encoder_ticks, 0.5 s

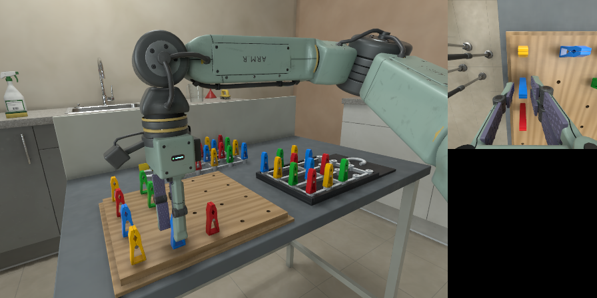R joints 21 107 -78 124 -69 90 -8, 496 270 65, 0 0 -100, 92 39 0, 30. Torso joints 545. Camera 146 228 281, 96 -11 -27, -13 -99 -4
2282,3270,1161,3455,1263,3069,1958,30,545

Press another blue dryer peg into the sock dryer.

2280,3267,1152,3458,1256,3065,1960,7,545
